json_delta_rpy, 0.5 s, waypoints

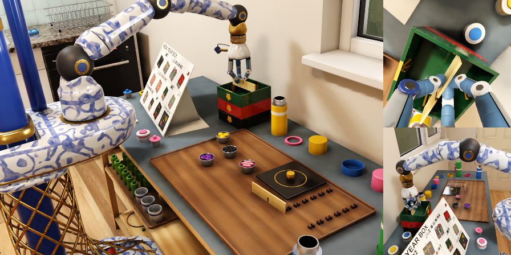R 683 35 167, -1 -1 -100, 100 5 -1, 0, tips 0 -9 146, 5 4 146, -5 4 145. Base. Camera -187 -1277 725, 40 81 -43, 88 -47 -8

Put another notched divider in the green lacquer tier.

{"arm": {"position": {"x": -0.4, "y": 0.3, "z": -33.0}, "grip": 0.25, "thumb": {"thumb_x": 0.0, "thumb_y": 27.7, "thumb_z": -18.9}, "index": {"index_x": -29.7, "index_y": -19.1, "index_z": -30.0}, "middle": {"middle_x": 31.1, "middle_y": -19.7, "middle_z": -30.0}}}
